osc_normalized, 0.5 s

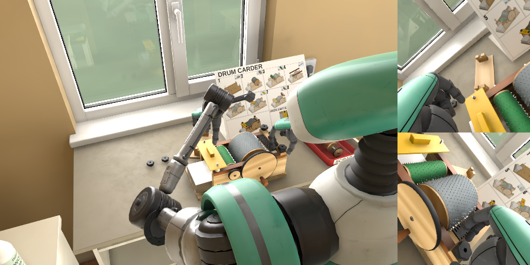R 471 -156 984, -1 -1 -100, 91 42 -1, 38, tips 15 21 124, 24 73 125, 6 75 125, -10 40 61, -22 40 56. L 542 72 1053, -1 3 -100, -100 -1 1, 35, tips 15 -12 124, 15 -81 125, 7 -43 74, -10 -41 66, -21 -39 60. Base. Camera -215 331 1655, 77 -22 -59, -31 -95 -5

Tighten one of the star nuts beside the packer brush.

[0.092, -0.005, 0.247, 0.001, 0.000, 0.258, 0.24, 0.000, 0.000, 0.000, 0.000, 0.000, 0.000, 0.004, -0.008, -0.001, 0.000, 0.002, 0.018, -0.001, 0.000, 0.007, 0.000, 0.000, 0.000, 0.000, 0.000, 0.000, 0.27, 0.000, 0.000, 0.000, 0.000, 0.000, 0.000, 0.000, 0.000, 0.000, 0.000, 0.000, 0.000, 0.000, 0.000, 0.000, 0.000, 0.000, 0.000]
